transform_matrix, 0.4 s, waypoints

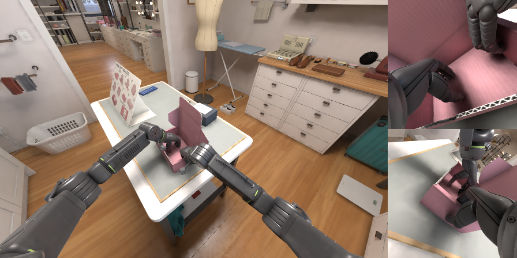R 513 38 844, 8 4 -100, 84 54 9, 8, tips 12 29 103, 14 49 103, 3 49 103, -10 50 101, -23 51 91. L 610 106 825, -1 1 -100, -68 74 2, 42, tips 13 -12 105, 18 -67 106, 4 -66 106, -11 -67 102, -23 -68 92. Base. Head 0 43. Camera 134 0 1402, 74 0 -68, 0 -100 0
right matrix: -0.539 0.839 0.078 0.513 0.842 0.538 0.040 0.038 -0.008 0.087 -0.996 0.844; gripper: 0.008; thumb: 0.012 0.029 0.103; index: 0.014 0.049 0.103; middle: 0.003 0.049 0.103; ring: -0.010 0.050 0.101; little: -0.023 0.051 0.091
left matrix: -0.736 -0.677 -0.010 0.610 -0.677 0.735 0.012 0.106 -0.001 0.015 -1.000 0.825; gripper: 0.042; thumb: 0.013 -0.012 0.105; index: 0.018 -0.067 0.106; middle: 0.004 -0.066 0.106; ring: -0.011 -0.067 0.102; little: -0.023 -0.068 0.092
base: 0.000 0.000 0.000
head: 0.000 0.743

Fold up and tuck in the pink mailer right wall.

right matrix: -0.538 0.839 0.079 0.515 0.843 0.537 0.040 0.038 -0.008 0.088 -0.996 0.855; gripper: 0.025; thumb: 0.012 0.017 0.104; index: 0.014 0.061 0.105; middle: 0.003 0.061 0.105; ring: -0.010 0.062 0.102; little: -0.023 0.064 0.091
left matrix: -0.736 -0.677 -0.024 0.608 -0.677 0.735 0.022 0.107 0.002 0.032 -0.999 0.818; thumb: 0.013 -0.013 0.105; index: 0.017 -0.068 0.106; middle: 0.004 -0.065 0.106
